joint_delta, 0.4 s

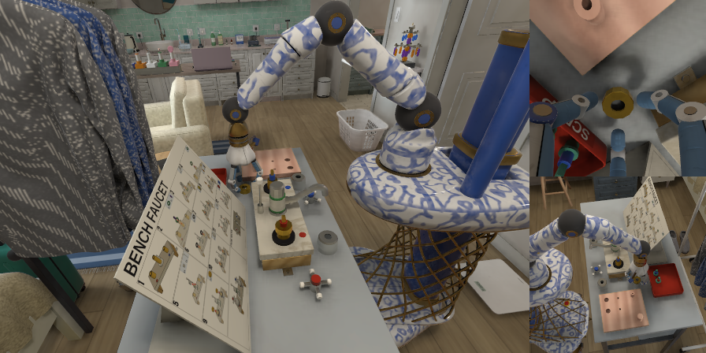R joints 5 43 10 92 -9 46 -113, 569 18 33, -1 0 -100, -52 85 0, 51, tips 0 -34 147, 29 16 146, -29 17 146. Torso joints 520. Base. Camera 446 729 536, 6 -83 -56, -100 -4 -4

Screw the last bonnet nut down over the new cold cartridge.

R499518498503496479503486t500506500i492497501m508495501 B500500500
